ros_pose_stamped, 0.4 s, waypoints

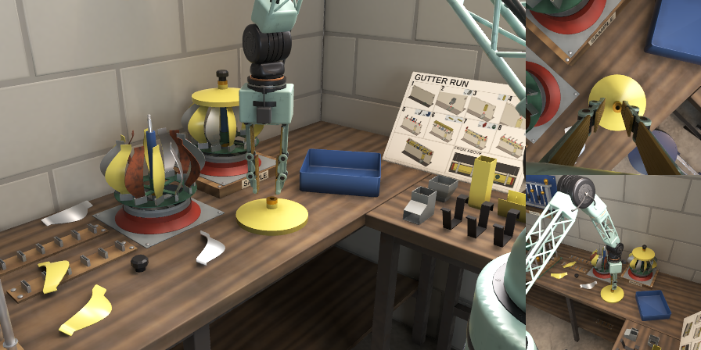R 748 -224 873, 1 0 -100, -81 -58 0, 42. Base. Camera -42 624 1371, 64 -67 -38, -73 -69 -1
pose: {position: {x: 0.7480, y: -0.2238, z: 0.8728}, orientation: {x: -0.889, y: 0.458, z: -0.002, w: 0.001}}
gripper: {position: 0.0422}
base: {forward: 0.0000, left: 0.0000, turn_left: 0.000}

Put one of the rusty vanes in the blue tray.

pose: {position: {x: 0.8684, y: -0.2093, z: 0.9648}, orientation: {x: -0.770, y: 0.638, z: -0.002, w: -0.004}}
gripper: {position: 0.0386}
base: {forward: 0.0002, left: 0.0000, turn_left: 0.000}
